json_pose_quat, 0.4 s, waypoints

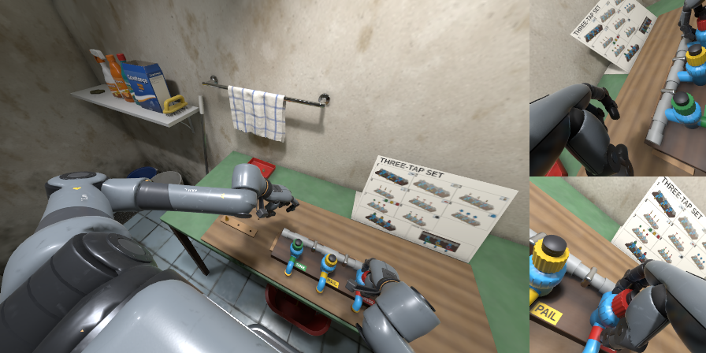R 413 -150 103, 0 -1 -100, 100 -4 1, 49, tips 16 14 124, 27 80 125, 6 79 124, -13 40 62. L 461 165 182, 1 0 -100, -81 58 -1, 22, tips 18 -20 108, 26 -73 109, 6 -44 75, -13 -40 66. Base. Camera 122 39 702, 63 35 -69, 48 -88 0
{"right": {"position": [0.413, -0.150, 0.103], "rotation": [0.004, 0.723, 0.691, 0.000], "gripper": 0.049, "thumb": [0.016, 0.014, 0.124], "index": [0.027, 0.080, 0.125], "middle": [0.006, 0.079, 0.124], "ring": [-0.013, 0.040, 0.062]}, "left": {"position": [0.461, 0.165, 0.182], "rotation": [0.003, -0.456, 0.890, -0.002], "gripper": 0.022, "thumb": [0.018, -0.020, 0.108], "index": [0.026, -0.073, 0.109], "middle": [0.006, -0.044, 0.075], "ring": [-0.013, -0.040, 0.066]}, "base": [0.000, 0.000, 0.000]}

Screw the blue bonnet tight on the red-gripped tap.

{"right": {"position": [0.415, -0.148, 0.105], "rotation": [0.006, 0.359, 0.933, 0.003], "gripper": 0.048, "thumb": [0.017, 0.014, 0.124], "index": [0.026, 0.079, 0.124], "middle": [0.006, 0.080, 0.124], "ring": [-0.013, 0.040, 0.066]}, "left": {"position": [0.461, 0.166, 0.182], "thumb": [0.017, -0.020, 0.108], "middle": [0.006, -0.044, 0.074]}}
